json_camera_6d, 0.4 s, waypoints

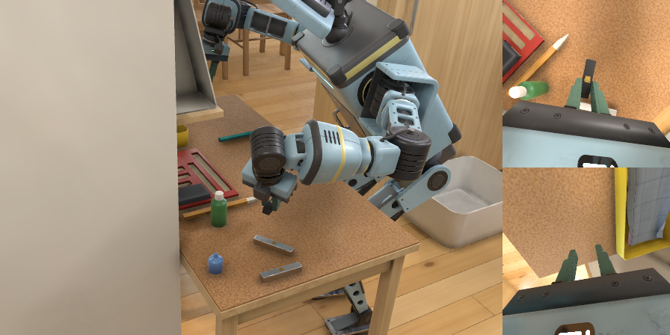R -152 -280 1812, -25 85 45, -85 3 -53, 35. L 44 80 1301, 5 56 83, 87 38 -31, 17. Base. Camera 796, 4 -87 -50
{"right": {"position": [-0.152, -0.280, 1.812], "rotation": [0.470, 0.520, -0.714, -0.845, 0.032, -0.533], "gripper": 0.035}, "left": {"position": [0.044, 0.080, 1.301], "rotation": [0.487, -0.739, 0.465, 0.871, 0.378, -0.312], "gripper": 0.017}, "base": [0.000, 0.000, 0.000]}

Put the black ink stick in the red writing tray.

{"right": {"position": [-0.152, -0.280, 1.813], "rotation": [0.470, 0.520, -0.713, -0.845, 0.032, -0.533], "gripper": 0.035}, "left": {"position": [0.044, 0.055, 1.326], "rotation": [0.065, -0.764, 0.642, 0.996, 0.087, 0.003], "gripper": 0.013}, "base": [0.000, 0.000, 0.000]}
